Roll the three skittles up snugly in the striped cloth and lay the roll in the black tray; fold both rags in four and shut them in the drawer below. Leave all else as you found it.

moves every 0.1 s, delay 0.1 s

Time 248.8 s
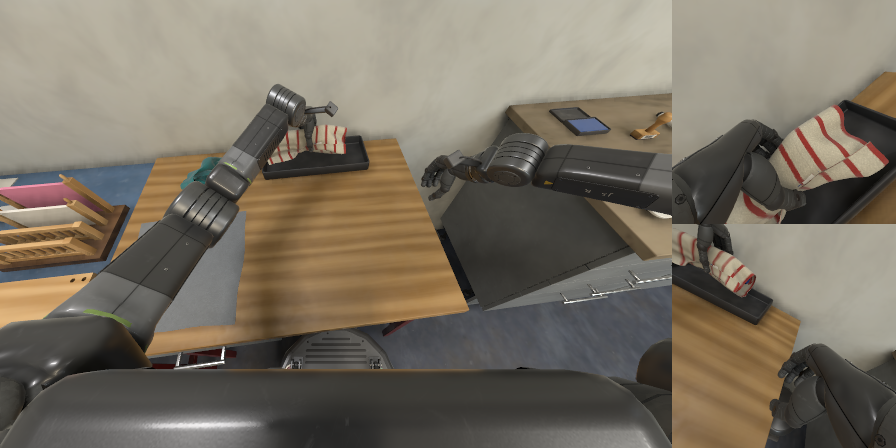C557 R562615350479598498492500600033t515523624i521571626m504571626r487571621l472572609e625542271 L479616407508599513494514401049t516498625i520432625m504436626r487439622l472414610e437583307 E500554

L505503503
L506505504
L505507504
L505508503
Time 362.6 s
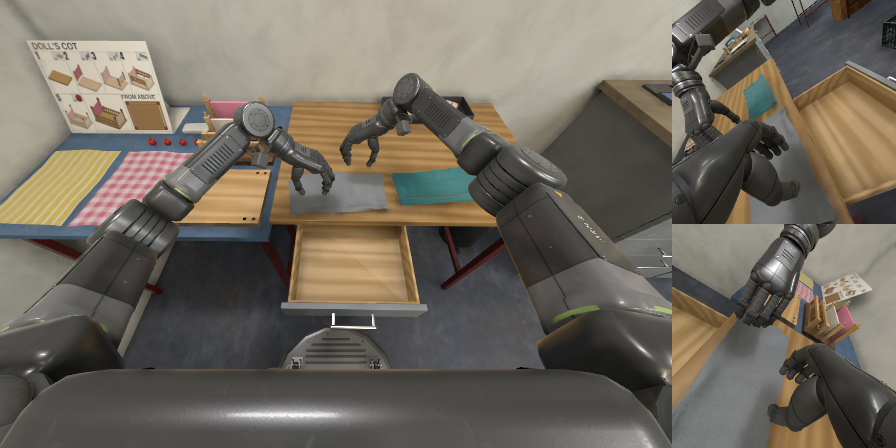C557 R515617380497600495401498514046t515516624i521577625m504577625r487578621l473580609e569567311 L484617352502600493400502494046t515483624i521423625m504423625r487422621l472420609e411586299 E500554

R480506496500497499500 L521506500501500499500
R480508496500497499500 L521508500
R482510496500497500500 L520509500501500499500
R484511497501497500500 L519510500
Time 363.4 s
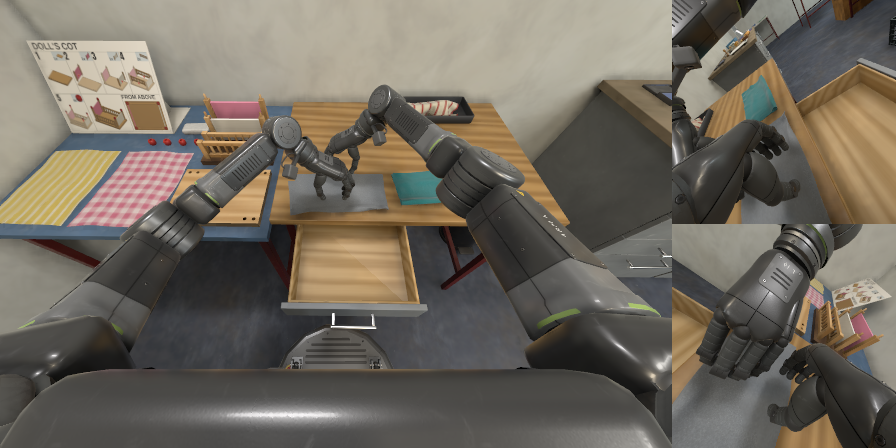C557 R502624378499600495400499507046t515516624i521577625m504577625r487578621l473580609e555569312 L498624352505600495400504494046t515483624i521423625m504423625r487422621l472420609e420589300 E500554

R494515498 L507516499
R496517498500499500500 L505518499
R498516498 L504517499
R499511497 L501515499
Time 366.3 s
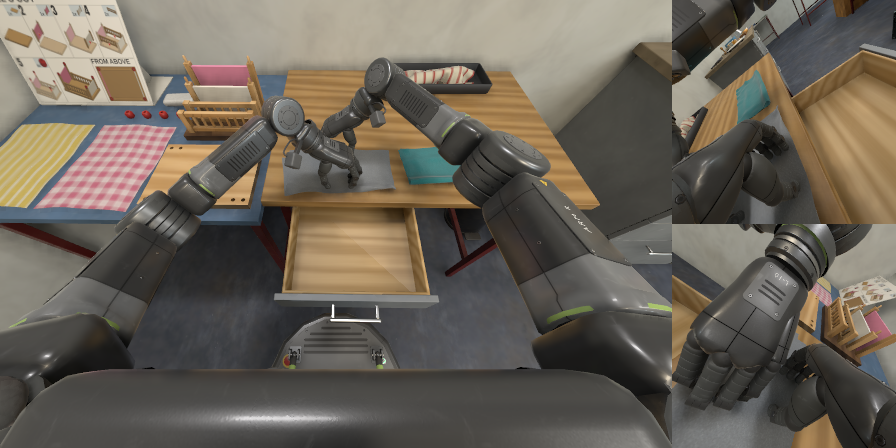C561 R499617371500600495400500504046t515516624i521577625m504577625r487578621l473580609e561566309 L501617345505600496400505494046t515484624i521423625m504423625r487422621l472420609e419588297 E500554

hold
hold
R500500499 L500500499
R500501499 L500501498
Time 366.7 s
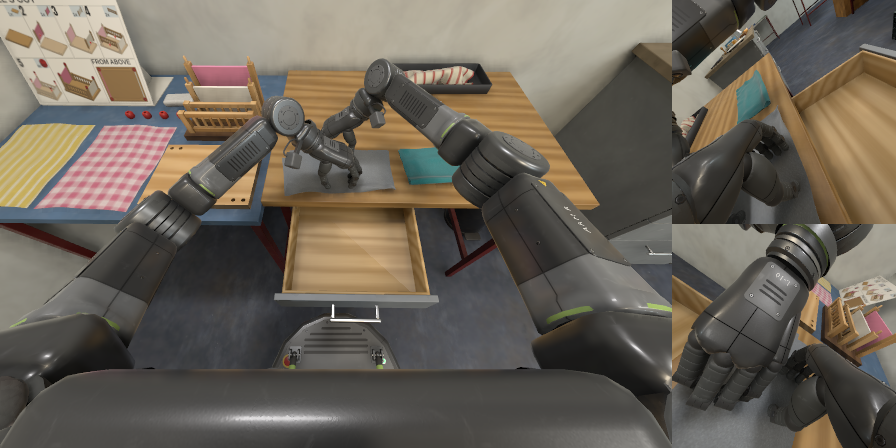C561 R499617371500600494400500504046t515516624i521577625m504577625r487578621l473580609e561566309 L501618345505600496400505494046t515484624i521423625m504423625r487422621l472420609e419588297 E500554

R500503499 L500502498500499499500
R500504499501500500500 L500503499
R500503499 L500503499
hold
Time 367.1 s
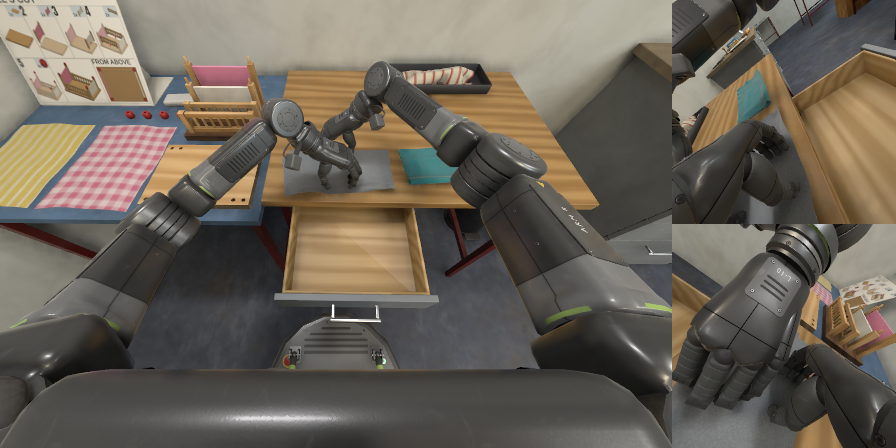C561 R499618371500600495400500504046t515516624i521577625m504577625r487578621l473580609e561567309 L501618345506600496400506493046t515484624i521423625m504423625r487422621l472420609e419588297 E500554

R501501500m500501501
hold
hold
Rt499501501
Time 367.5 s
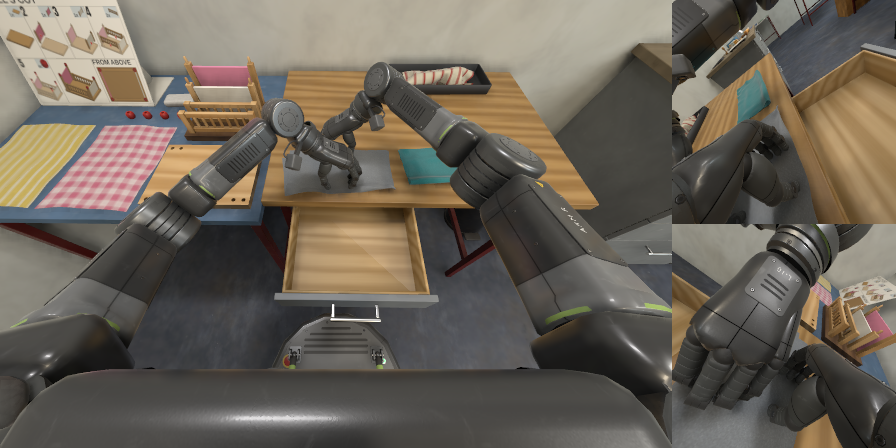C561 R499618371499600495400500504046t515516625i521577625m504577625r487578621l473580609e561567309 L501618346506600496400505493046t515484624i521423625m504423625r487422621l472420609e419588297 E500554

Rm499501501
R501502499t499505500i500496500m500496500r500495500l500495500 Lt500495500i500504500m500505500r500505500l501505500
hold
Rt500506499i500495500m500495500r500495500l500495500 Li500504500m500505500r500505500l500505500
Rt500505500i500496500m500496500r500495500l500495500 Lt500495500i500504500m500505500r500505500l500505500
Ri500496500m500496500r500495500l500495500 Li500504500m500505500r500505500l500505500
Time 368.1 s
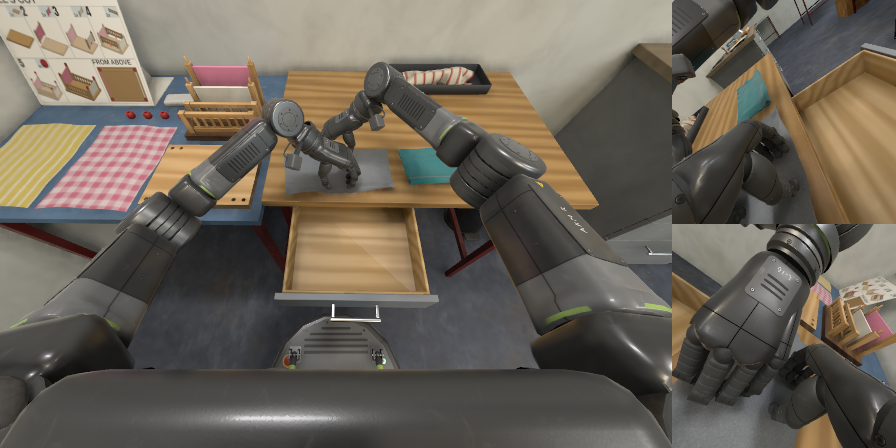C561 R499619371500600495400500504038t515520624i521572625m504573625r487572621l473575609e561567309 L501618346506600496400505493039t515482624i521427625m504428625r487428621l472425609e419588298 E500554

Rt500504500i500496500m500496500r500496500l500495500 Lt500495500i500504500m500505500r500505500l500505500
Rt500505500i500496500m500496501r500496500l500495500 Lt500495500i500504500m500505500r500505500l500505500
Rt500505500i500496500m500496501r500496500l500495500 Lt500495500i500504500m500505500r500505500l500505500
Rt500506500i501495500m500496500r500496500l500495500 Lt501494500i500504500m500505500r500505500l500505500
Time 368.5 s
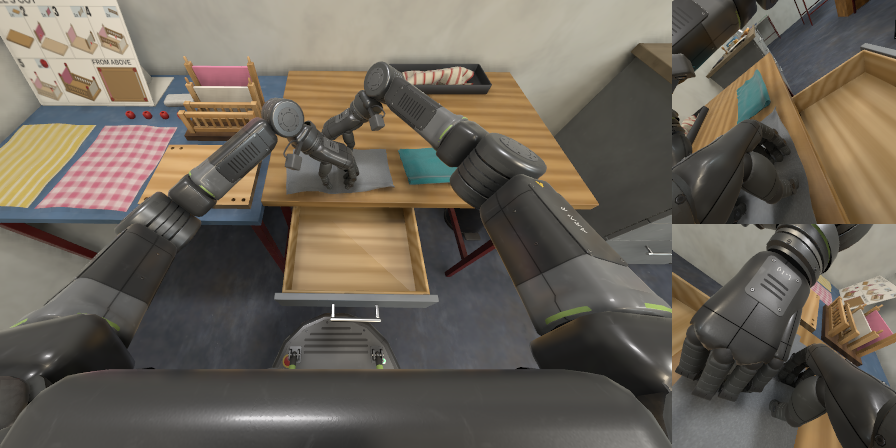C561 R499618371500600495400500504030t515523625i520568625m504568625r487567621l473568609e561567309 L501618346506600496400505493030t514479625i521432625m504435626r487434621l472432609e419588298 E500554

Rt500506500i501495500m500495500r500496500l500495500 Lt501494500i500504500m500506500r500505500l500505500
Rt500506500i500495500m500495500r500496500l500495500 Lt501494500i500504500m500506500r500505500l500505500
Rt500506499i500495500m500496500r500496500l500495500 Lt500493500i500504500m500506500r500505500l500505500
Rt500507499i500495500m500496500r500495500l500495500 Lt500493499i500504500m500506499r500505500l500505500
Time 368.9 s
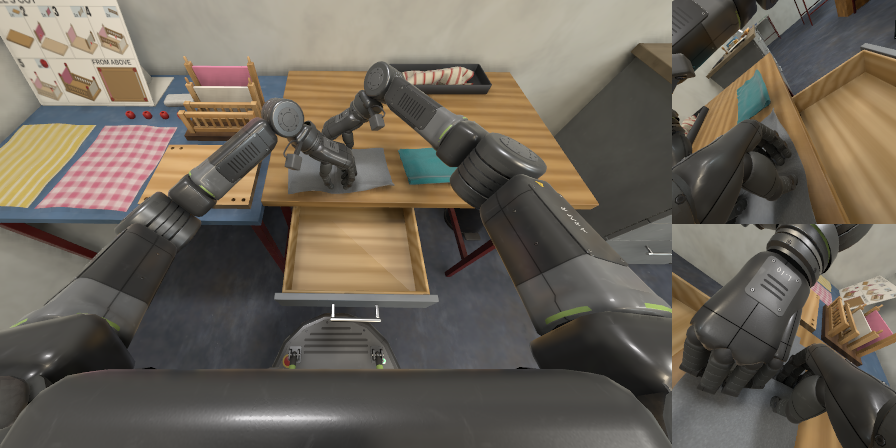C561 R499618371500600495400500504019t515528625i521562625m504562625r487562621l473562609e561567309 L501618346506600496400505493020t515474625i521437625m504442626r487440621l472438609e419588298 E500554

Ri500495500m500496500r500495500l500495500 Lt500493499i500504500m500506499r500505500l500505500
Rt500505500i500495500m500496500r500495500l500495500 Lt500493500i500504500m500505500r500505500l500505500
Rt500504500i500494500m500496500r500495500l500495500 Li500505500m500505500r500505500l500506500
Rt500505500i500494500m500496500r500495500l500495500 Lt500495500i500505500m500505500r500505500l501506500
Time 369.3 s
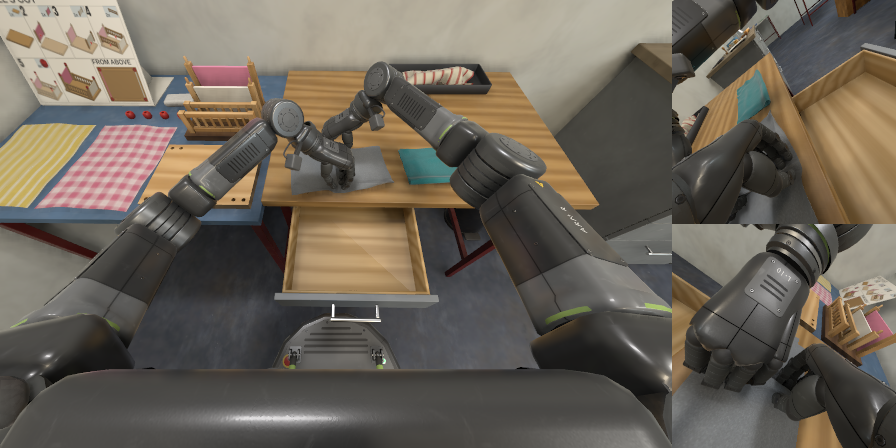C561 R499618371500600495400500504010t515532625i521557626m504557625r487556621l473555609e561567309 L501618346506600496400506493008t514468625i521442625m504448625r487447622l472445609e419588297 E500554

Rt500506499i500493499m500496500r500495500l500495500 Lt501493500i500505500m500505500r500505500l501505500
Rt500503499i500496499m500495500r500495500l500496500 Lt501492499i500505500r500504500
Rm500495500r500495500 Lt501497499i500505499m501502499
Rm500495500 Li500506499
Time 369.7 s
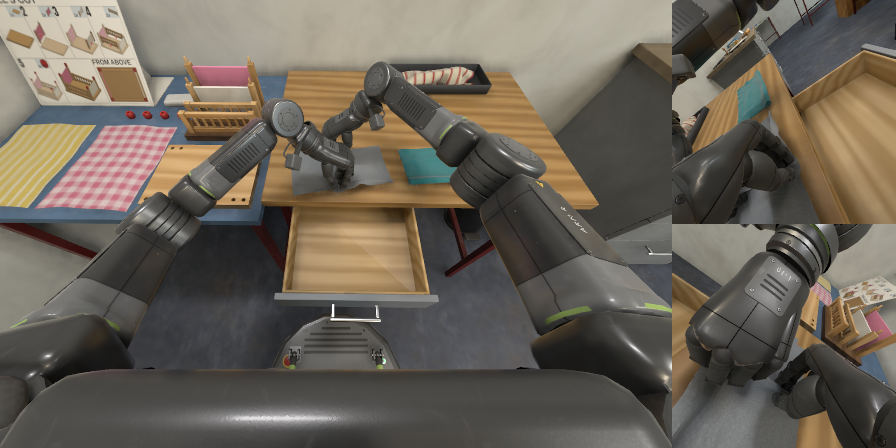C561 R499618371500600495400500504006t515532625i522553626m504553626r487549622l473550609e561567309 L501618346506600496400506493002t514466626i521448626m503451626r487452622l473450609e419588297 E500554

Rt500504499i499497499m500500499 Lt501491498i500502499m501503499
Rt500510498i499494498m500499499 Lt501485496i499504498m500505498
Rt501515496i499492497m500498498 Lt502480494i499506497m500506497
Rt501518494i499490496m500496498 Lt502480494i499508497
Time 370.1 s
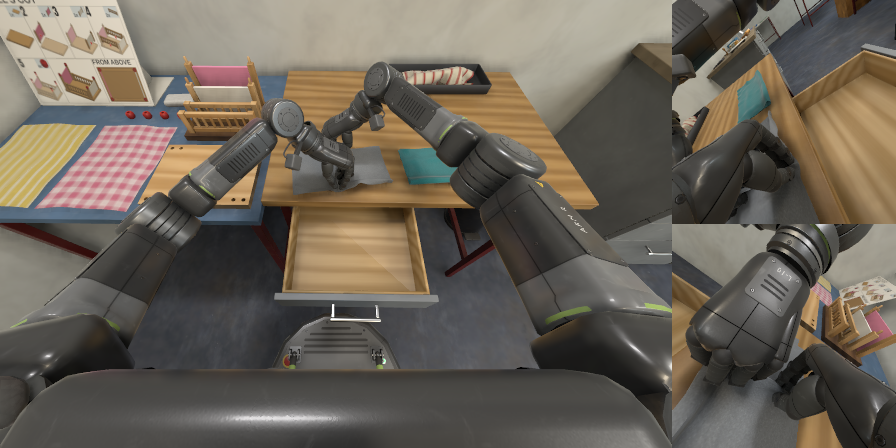C561 R499618371500600495400500504004t515533625i521552626m504552625r487547622l473549609e561567309 L501618346506600496400506493000t514464625i521449625m504451626r487452622l473451609e419589297 E500554

Rt501516495 Li499508497
Lm501507497
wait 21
R500500499 L500501499
R500497499 L500498499
R500493499 L500494499
R500489499 L500490498
